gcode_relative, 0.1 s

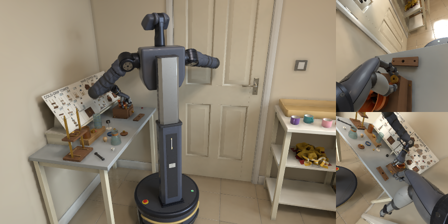R 359 -111 1047, 0 0 -100, 18 98 0, 96, tips 15 -12 123, 21 106 124, 4 106 125, -13 107 122, -28 104 102. L 442 220 866, -3 1 -100, -4 100 1, 23, tips 9 -24 125, 31 -58 126, 11 -66 125, -10 -42 62, -21 -41 56. Base. Camera -1477 403 1541, 89 -26 -36, -29 -96 -3

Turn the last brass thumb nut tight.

T2 G91 G1 X0.0 Y0.0 Z0.0 A0.0 B0.0 C0.0 S25.4
T2 M100 (thumb) 4.7 -0.4 0.0
T2 M100 (index) -4.0 -2.9 0.0
T2 M100 (middle) -3.3 2.5 0.1
